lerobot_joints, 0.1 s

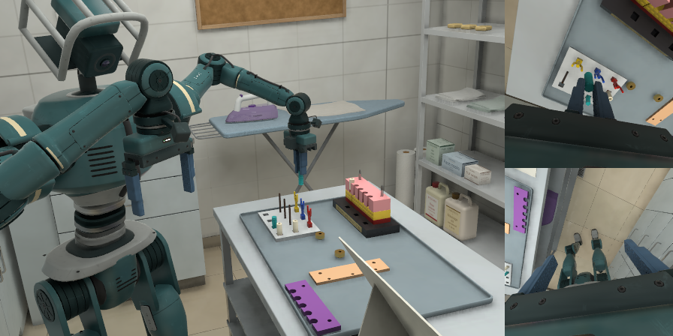R joints 97 34 -65 106 -76 115 -103, 396 -128 1229, 0 0 -100, 0 -100 0, 110. L joints 62 119 -84 107 99 -69 57, 203 589 1016, 0 -1 -100, 94 -35 1, 15. Torso joints 490. Base. Camera 1064 -689 1573, -60 73 -33, 78 62 -6
{"right_j1.pos": 96.5, "right_j2.pos": 33.6, "right_j3.pos": -65.2, "right_j4.pos": 105.9, "right_j5.pos": -75.9, "right_j6.pos": 115.4, "right_j7.pos": -103.3, "right_grip.pos": 100, "left_j1.pos": 62.2, "left_j2.pos": 119.2, "left_j3.pos": -83.6, "left_j4.pos": 107.0, "left_j5.pos": 98.5, "left_j6.pos": -68.8, "left_j7.pos": 56.5, "left_grip.pos": 13, "t1.pos": 490.5, "forward.pos": 0.0, "left.pos": 0.0, "turn_left.pos": 0.0}

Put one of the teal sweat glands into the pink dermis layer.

{"right_j1.pos": 96.5, "right_j2.pos": 33.6, "right_j3.pos": -65.2, "right_j4.pos": 105.9, "right_j5.pos": -75.9, "right_j6.pos": 115.4, "right_j7.pos": -103.3, "right_grip.pos": 100, "left_j1.pos": 62.2, "left_j2.pos": 114.5, "left_j3.pos": -81.0, "left_j4.pos": 101.3, "left_j5.pos": 98.3, "left_j6.pos": -71.6, "left_j7.pos": 37.5, "left_grip.pos": 8, "t1.pos": 490.5, "forward.pos": 0.0, "left.pos": 0.0, "turn_left.pos": 0.0}
